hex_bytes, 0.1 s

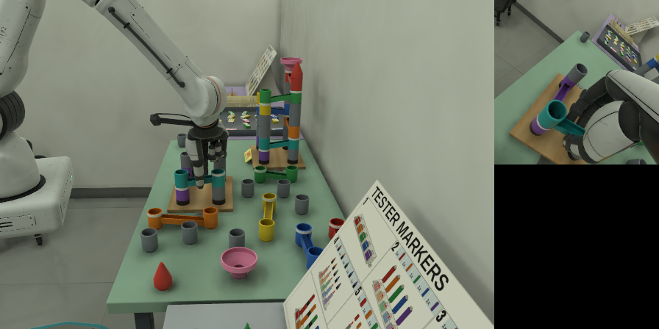R -127 470 1035, 0 100 0, -9 0 100, 17, tips 22 46 177, 34 84 178, 9 83 178, -14 61 79, -31 60 72. Base. Camera 556, 0 38 92, 100 0 0

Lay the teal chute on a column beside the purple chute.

7FF7FF7FA800800800E298067C580D80681A80780182780D800800800800800800800800800
